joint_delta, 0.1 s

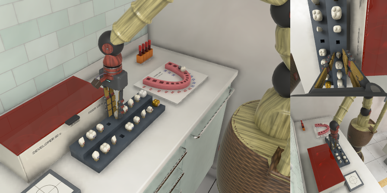R joints -23 18 28 90 0 43 115, 562 231 79, 0 0 -100, 100 -2 0, 30. Torso joints 260. Camera 30 828 710, 45 -68 -58, -83 -56 0

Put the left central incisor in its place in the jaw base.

R500500502502500494500500
